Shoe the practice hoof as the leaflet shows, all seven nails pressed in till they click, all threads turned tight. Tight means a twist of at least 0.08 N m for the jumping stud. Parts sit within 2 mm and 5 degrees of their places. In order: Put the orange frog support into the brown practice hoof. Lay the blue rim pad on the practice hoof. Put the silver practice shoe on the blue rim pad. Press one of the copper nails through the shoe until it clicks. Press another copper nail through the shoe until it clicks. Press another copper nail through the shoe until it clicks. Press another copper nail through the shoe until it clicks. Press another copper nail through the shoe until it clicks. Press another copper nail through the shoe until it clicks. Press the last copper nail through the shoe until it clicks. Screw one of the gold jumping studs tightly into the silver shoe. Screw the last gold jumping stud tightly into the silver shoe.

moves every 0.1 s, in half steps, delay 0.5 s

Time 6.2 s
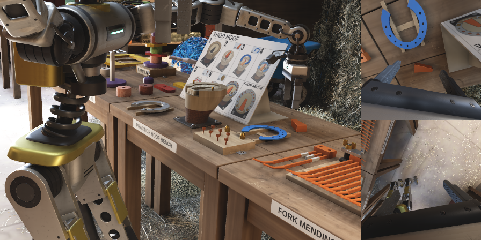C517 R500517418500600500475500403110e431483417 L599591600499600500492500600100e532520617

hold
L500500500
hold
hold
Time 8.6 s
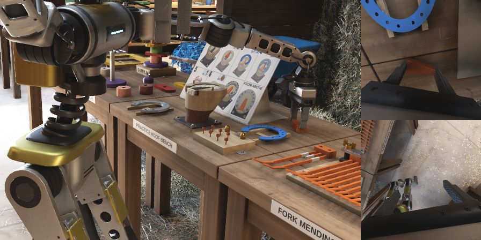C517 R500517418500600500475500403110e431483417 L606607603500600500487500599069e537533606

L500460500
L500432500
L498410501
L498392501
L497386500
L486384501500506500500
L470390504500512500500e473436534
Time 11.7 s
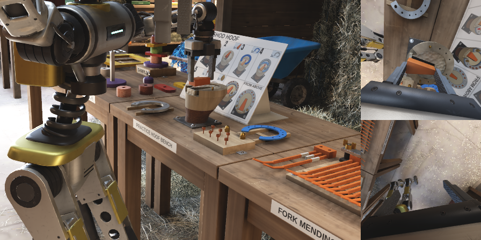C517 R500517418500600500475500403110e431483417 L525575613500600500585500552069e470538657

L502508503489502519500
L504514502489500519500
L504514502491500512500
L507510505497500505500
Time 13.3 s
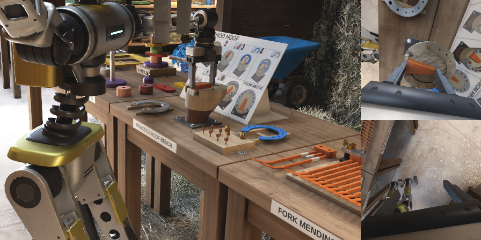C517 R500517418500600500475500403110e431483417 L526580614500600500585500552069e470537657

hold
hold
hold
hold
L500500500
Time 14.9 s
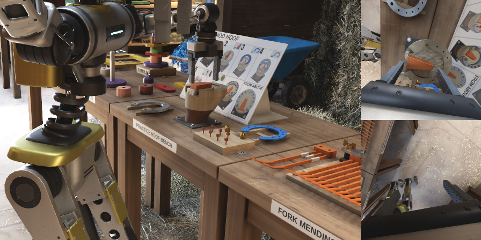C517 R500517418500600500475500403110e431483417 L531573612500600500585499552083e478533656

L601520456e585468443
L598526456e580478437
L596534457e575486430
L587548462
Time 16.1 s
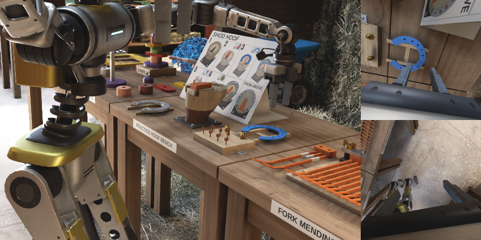C517 R501517418500600500475500403110e431483417 L586591587499600500584501554046e527522625

hold
hold
hold
hold
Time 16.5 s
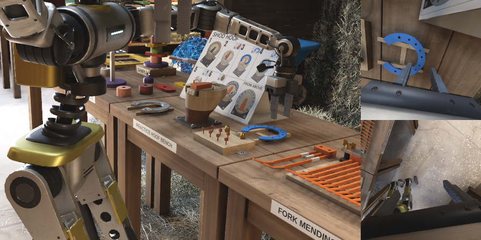C517 R500517418500600500475500403110e431483417 L587597587500600500585500553046e528523624

L498514501500502500500
L497528502
L497534502
L498532501500502500500
L500530500
L500524500
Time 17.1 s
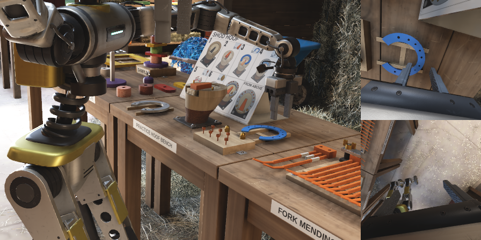C517 R500517418500600500475500403110e431483417 L587597587500600500585500553046e528524624

L500514500
hold
L500500500
hold
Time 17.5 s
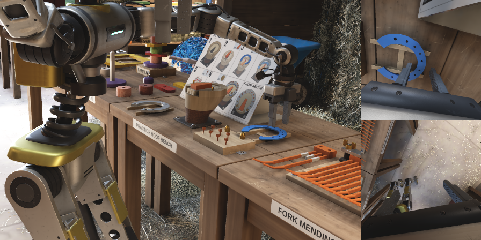C517 R500517418500600500475500403110e431483417 L586605587500600500586500552046e528527624

L500500500500500500463
hold
hold
hold
hold
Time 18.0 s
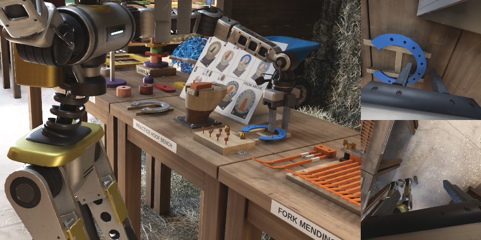C517 R500517418500600500475500403110e431483417 L586607587500600500586500552046e529528623

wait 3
L500484500
L500462500
L498434501
L492416506
L478404517e475462530
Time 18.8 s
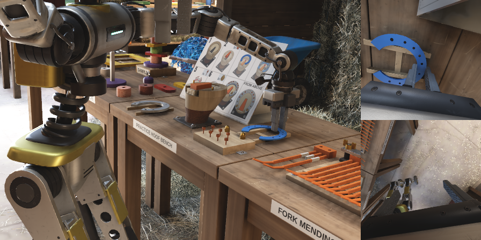C517 R500517418500600500475500403110e431483417 L586607587500600500586500552021e529528623

L464402531e462464543
L446416548e446478558
L430436560e432494566
L419458569e419504569
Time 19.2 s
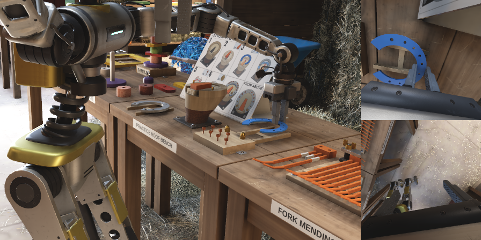C517 R501517418500600500475500403110e431483417 L586597588500600500586500552021e526523626

L415472573e414520565
L413478574
L414482575
L416488571
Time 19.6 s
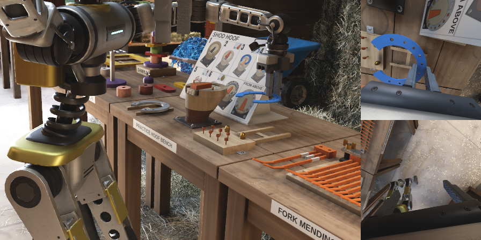C517 R500517418500600500475500403110e431483417 L576577596501600500586499552021e514518639

L424498565
L448516547
L471528525
L487530510
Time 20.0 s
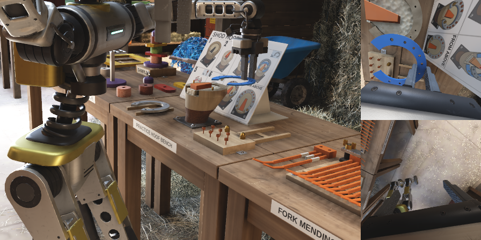C517 R500517418500600500475500403110e431483417 L558570612501600500586499552021e494524652

L497524502
L500514500
hold
hold
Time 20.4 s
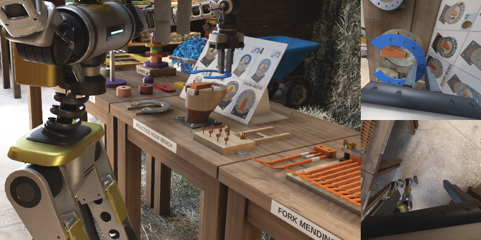C517 R500517418500600500475500403110e431483417 L544571624501600500586499552021e480532656

hold
L500506500
L500514500
L500516500
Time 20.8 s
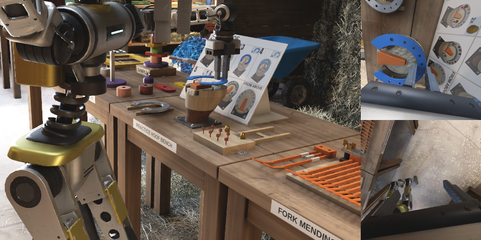C517 R500517418500600500475500403110e431483417 L543576624500600500586500552021e479532656

L500516500e497508500
L500516500
L500514500
L500508500
hold
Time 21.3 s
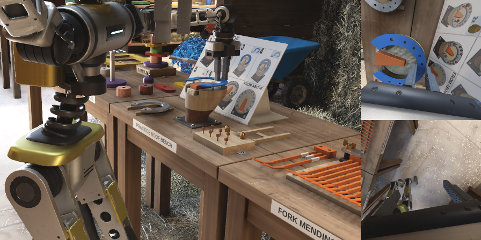C517 R500517418500600500475500403110e431483417 L543578624500600500586500552021e479533656

hold
L500504500500500500514
hold
hold
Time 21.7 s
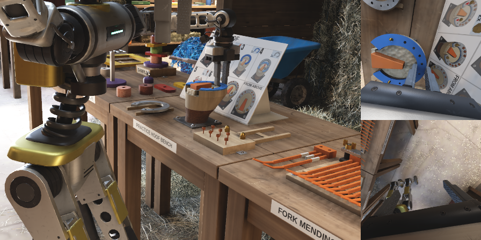C517 R500517418500600500475500403110e431483417 L543580624500600500586500552021e479533656

hold
hold
hold
L500482500500500500511
L495466504
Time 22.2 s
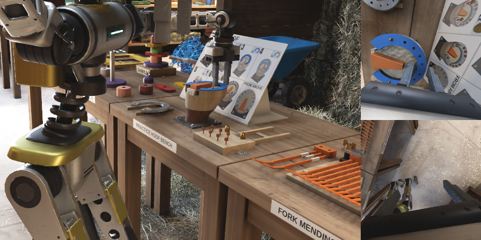C517 R501517418500600500475500403110e431483417 L543581624500600500586500552035e479534656

L472458517500496500500
L442460530498492501500
L419480543498488501500e418530503
L407502550500486500500e392516499
L403516554500486500500e373492491
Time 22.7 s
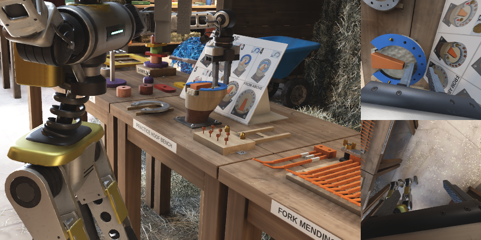C517 R500517418500600500475500403110e431483417 L543578624500600500586499552046e479533656

L401522555501486502500e370468480
L403526554501486502500e376460468
L406532552500486500500
L415546547500488500500
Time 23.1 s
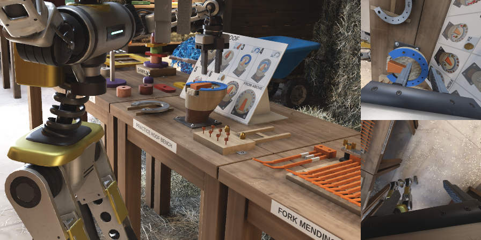C517 R500517418500600500475500403110e431483417 L529572632500600500582500558046e461539657

L428562541498490501500
L454568526500494503500e458514472
L479564512501496502500e484518487
L492548503
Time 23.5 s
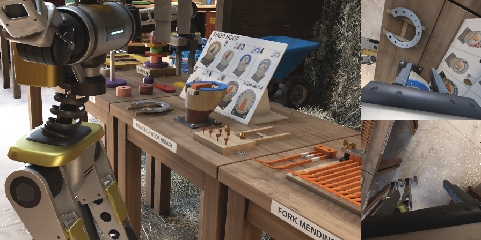C517 R500517418500600500475500403110e431483417 L507577644500600500575500566046e433533650

L498532501
L500518500
Le498490501
L500502500
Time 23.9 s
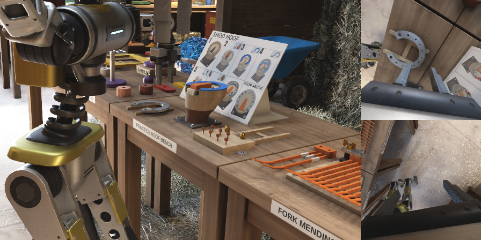C517 R500517418500600500475500403110e431483417 L494591651500600500571500571046e422535643

hold
hold
hold
hold
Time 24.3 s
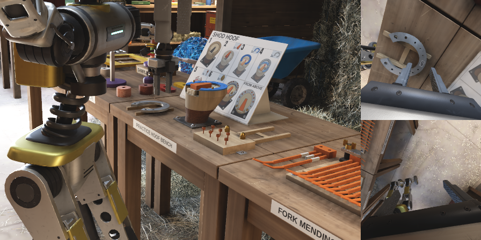C517 R500517418500600500475500403110e431483417 L494597652500600500570500571046e422535643

L501512504e504484505
L501526507e506472508
L501532507e513472510
L500532503e513472510
L500530500e509478508
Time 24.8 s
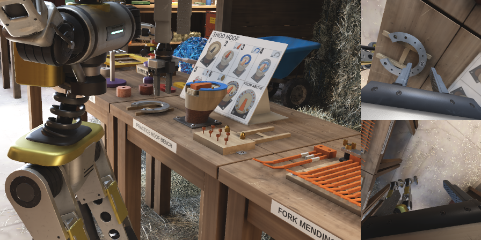C517 R500517418500600500475500403110e431483417 L493597652500600500570500571046e422535643

L500526500e511488507
L500514500e505496503
L500504500e504498502
hold
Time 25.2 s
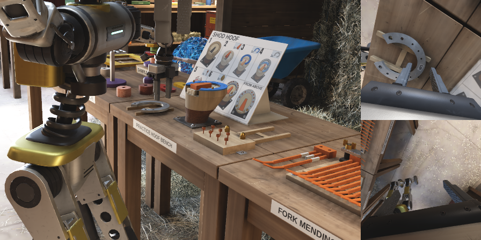C517 R500517418500600500475500403110e431483417 L494603653500600500570500571046e425529645

hold
L500500500500500500463
hold
hold
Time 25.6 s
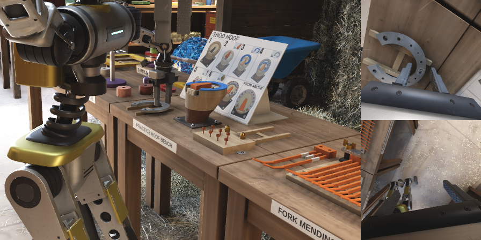C517 R500517418500600500475500403110e431483417 L494607653500600500570500571046e426527646

hold
hold
hold
hold
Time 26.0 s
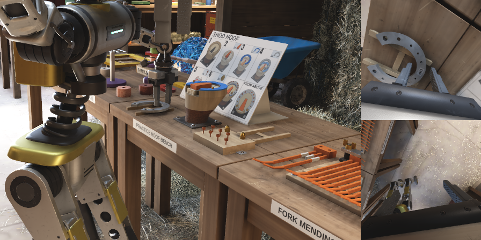C517 R500517418500600500475500403110e431482416 L493607653500600500570500571023e426527646

hold
L500482500e499482498
L500462500e498462497
L503434498
L509410495
L521400488
L537400479e517482509
L560412466500498500500e545492525
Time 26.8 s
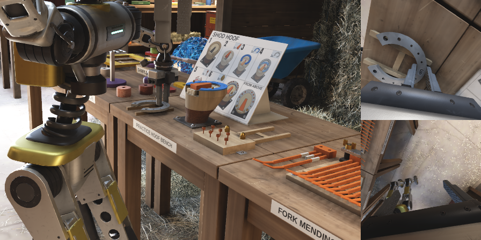C517 R501517418500600500475500403110e431483417 L494605653500600500570500571023e426523646

L577428459e573496537
L590448452e592502542
L596460447500498500500
L597468446
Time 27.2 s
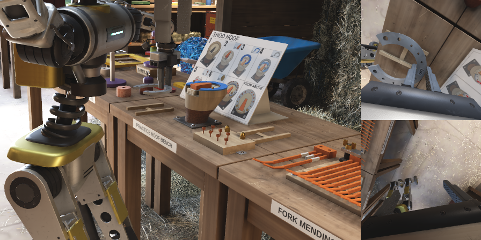C517 R500517418500600500475500403110e431483417 L497585651500600500570500571023e427517646

L597474446
L593490447497498500500
L582508453
L553526471
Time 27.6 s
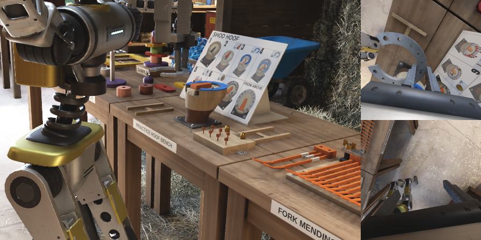C517 R500517418500600500475500403110e431483417 L515571642500600501569500572023e447517654

L523534487500500500500
L504532499
L500524500
L500510500
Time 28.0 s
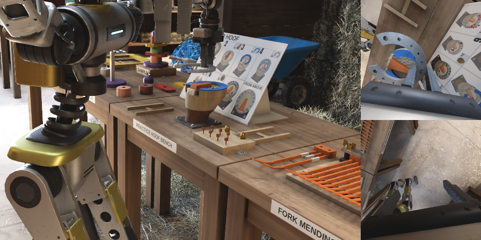C517 R501517418500600500475500403110e431483417 L536567630500600500568500573023e472521657

hold
hold
L497498500
hold
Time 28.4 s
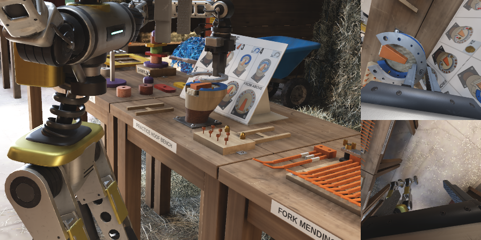C517 R500517418500600500475500403110e431483417 L541575627500600500568500573023e475522657

L500502500
L500510500
L499516498
L499518498
L502512499
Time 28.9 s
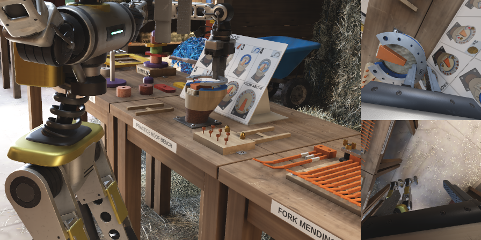C517 R501517418500600500475500403110e431483417 L541576627500600500568500573023e475522657

hold
hold
hold
L499504498500500500512
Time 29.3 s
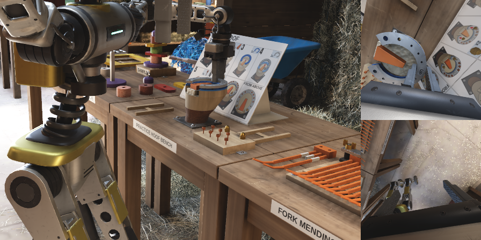C517 R500517418500600500475500403110e431483417 L541579627500600500568500573024e475521657

hold
L500504500
hold
hold
hold
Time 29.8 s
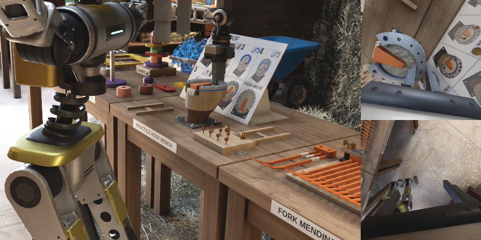C517 R500517418500600500475500403110e431483417 L541579627500600500568500573035e475521657

L500484500
L501466494
L495456471500504500500
L491458441500508500487
L489476415500512500500
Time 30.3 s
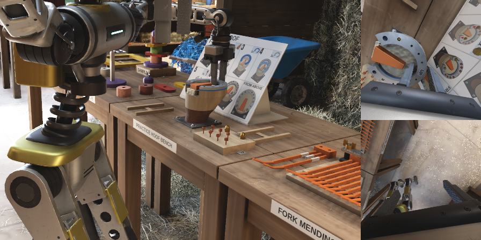C517 R500517418500600500475500403110e431483417 L541580627500600500568500573035e475521657

L486496399500514500500
L484510393500516500500
L484518393500516500500
L484522393498514501500
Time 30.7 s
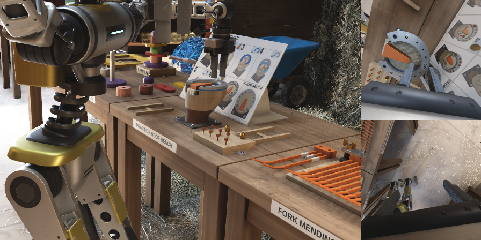C517 R500517418500600500475500403110e431483417 L540571620500600500570500571022e478522656

L485526394498514501500e586530460
L487536400500514500500
L488544410500514500500
L490554439500510500500
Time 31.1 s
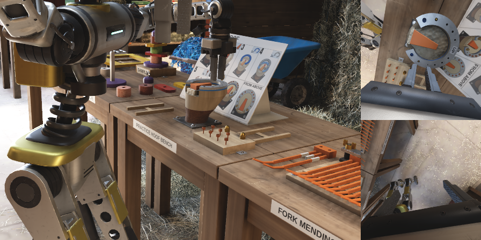C517 R500517418500600500475500403110e431483417 L536573597500600501578499562022e492528653

L495554468
L499544488497502500500
L500530497
L500518500
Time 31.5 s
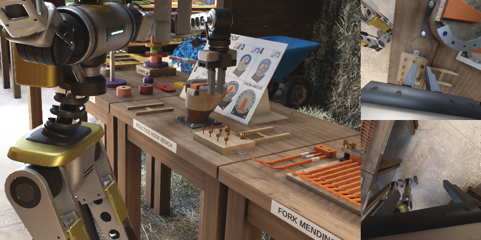C517 R500517418500600500475500403110e431483417 L533580575500600501584500554022e510536642

hold
L500502500
hold
hold
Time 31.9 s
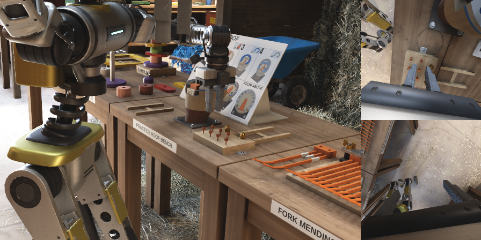C517 R500517418500600500475500403110e431483417 L533590571500600500586500552022e513540640

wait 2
L501512502
L502526503
L502532503
L500534500
L500530500
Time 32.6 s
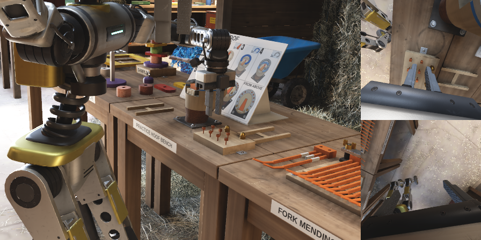C517 R500517418500600500475500403110e431483417 L533591571500600500586500552022e512540640

L500526500
L500516500
hold
hold
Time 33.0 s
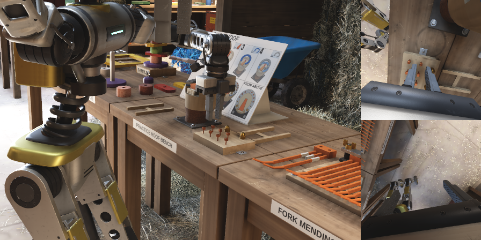C517 R500517418500600500475500403110e431483417 L533597571500600500586500552022e512542640

hold
L500498500500500500478
hold
L500500500
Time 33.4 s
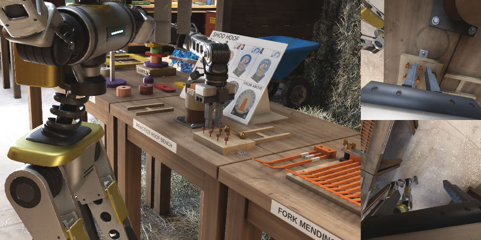C517 R500517418500600500475500403110e431483417 L533601571500600500586500552022e511544640

hold
L500492500
L500478500
L500462500
L500450500
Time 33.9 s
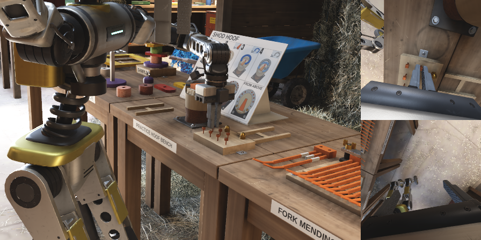C517 R500517418500600500475500403110e431483417 L533601571500600500586500552007e511544640

L501434504
L499412511
L495404529
L494408553
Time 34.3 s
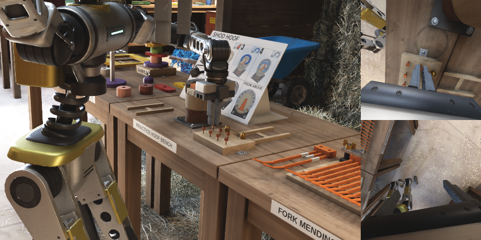C517 R500517418500600500475500403110e431483417 L533596571500600500586500552007e512542640

L491424576
L488446594
L487466607
L488478611
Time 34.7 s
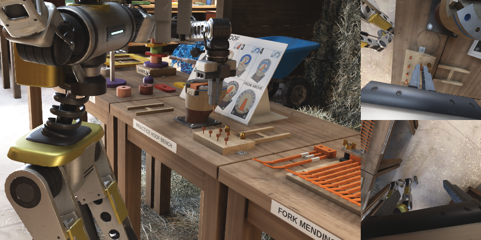C517 R500517418500600500475500403110e431483417 L533578574500600500586500552007e511536642

L487484612
L487486612e396476516
L487490607
L488496598
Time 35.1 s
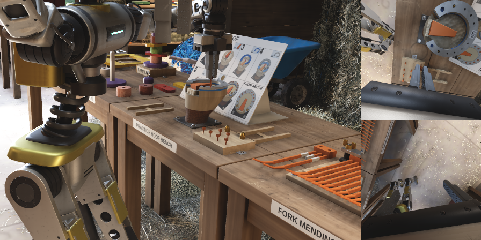C517 R500517418500600500475500403110e431483417 L530565594500600499586500552007e492527653

L490506574
L495516545
L499522521
L501522507
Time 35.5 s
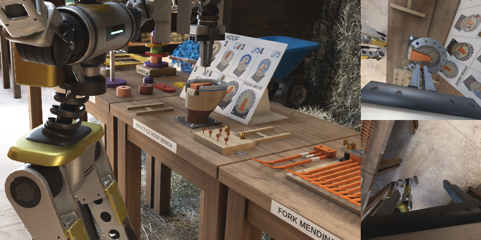C517 R500517418500600500475500403110e431483417 L527562619500600499586500552007e468521657

L500516500
L500508497
L499504498
L500502500
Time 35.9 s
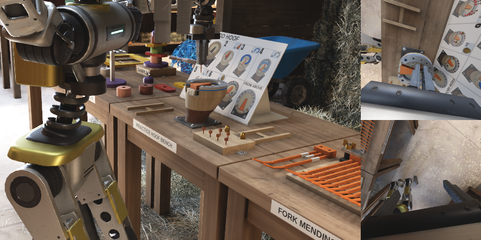C517 R500517418500600500475500403110e431483417 L526565630500600500586500552007e460519657

hold
hold
hold
L499506498
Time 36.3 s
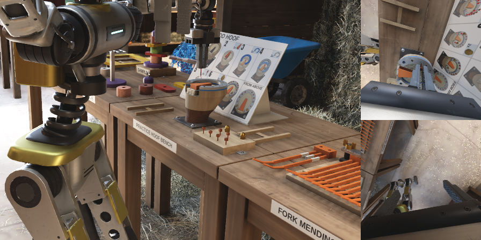C517 R500517418500600500475500403110e431483417 L526568630500600500586500552007e459519657

L498514497
L499516498
L500516500
L501522502
L500526503
L501526502
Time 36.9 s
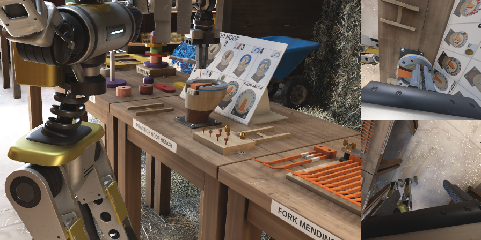C517 R500517418500600500475500403110e431483417 L526569630500600500586500552007e459519657

L500524500
L500518500
hold
hold
